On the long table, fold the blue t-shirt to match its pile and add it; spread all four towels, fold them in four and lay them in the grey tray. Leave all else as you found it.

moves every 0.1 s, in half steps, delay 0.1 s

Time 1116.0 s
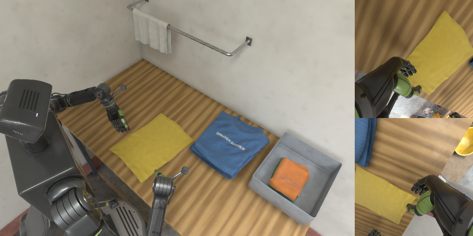C550 R481745371460547579534587466040t514519624i521574626m504574626r487575622l472576609e468732277 L438745442551546428514412454039t515480624i521426625m504426625r487425622l472424610e345726469

B504504479
R498498497502500499500
hold
hold
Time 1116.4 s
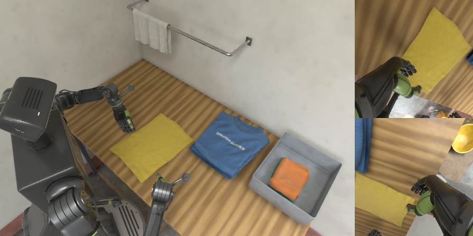C550 R482745368463546581534587465040t514519624i521574626m504574626r487575622l472577609e465732275 L441745441549546426512413453039t515480624i521426625m504426625r487425622l472424610e350726472

hold
hold
R501498504498494497500 L502498503504506499500
R503496508496488491500i500501500l500501500 L503496505509510499500t500501500i500499500l500499500
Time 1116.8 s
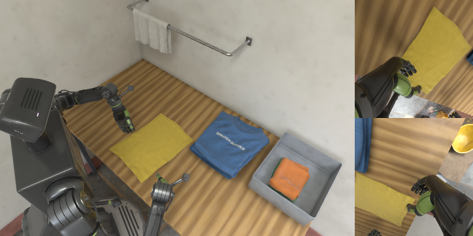C550 R482745369462547580535587465040t514519624i521574626m504574626r487575622l472577609e466731275 L442745442547547426511413452039t515480624i521426625m504426625r487425622l472424610e350726472

R504496509495486489500 L502496506512512500500
R502496511496486491500 L502496506510512501500
R502494511496484491500 L504496507509512499500
R501496509495484489500m500501500r500501500 L504494507511514498500m500499500r500499500
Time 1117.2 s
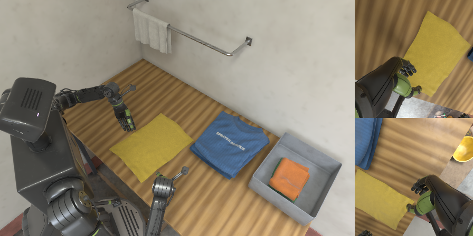C550 R483744371457553573547582467041t514519624i521575626m504574626r487575622l472577609e470731279 L442744444540553426505417444040t515481624i521425625m504426625r487425622l472423610e353724473

R501496509497484488500 L503496505512514500500
R500496512497484488500 L504496507512512500500
R500496512495484489500 L506496506512514500500
R500494512495484489500t501499500l500501500 L505496504512514500500t500501500i500499500l500499500
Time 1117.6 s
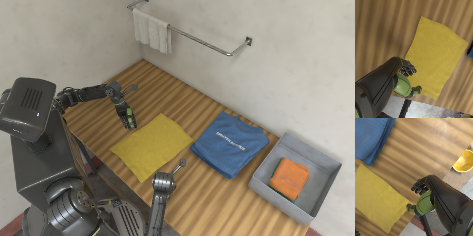C550 R483744373453559566556577471041t514519624i521575626m504575626r487576622l472577609e473730283 L443744445533559426500422437041t515481624i521425625m504425625r487424622l472423610e357723475

R500494512495484489500 L504496507513514498500
R499496510497482488500i500501500m500501500r500501500 L504494507513514498500m500499500r500499500
R498496511496480486500t500499500e520484513 L506494506513516498500
R497496514496480486500e527474511 L506496506513516498500t500501500
